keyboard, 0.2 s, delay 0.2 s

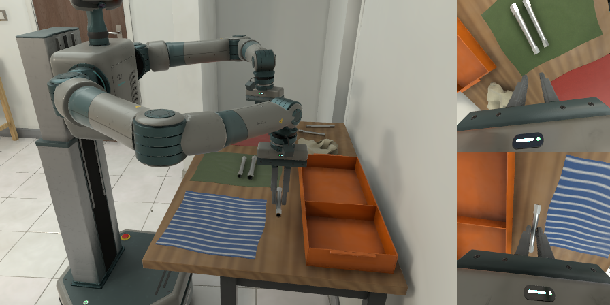R 139 569 836, 0 100 0, -99 0 15, 16. L 133 521 1213, 6 100 0, -86 5 51, 32. Base. Camera 625, 0 45 89, 100 1 0

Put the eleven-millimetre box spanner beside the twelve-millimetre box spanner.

R> a7 w31 e1 x16 L> d23 r5 w27 e5 l1
